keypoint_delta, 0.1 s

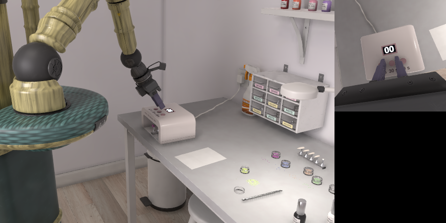R -27 443 1303, 46 86 21, 42 0 -91, 26. Camera 567, 0 34 94, 100 -1 0

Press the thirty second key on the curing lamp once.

R500500500510500477488500524
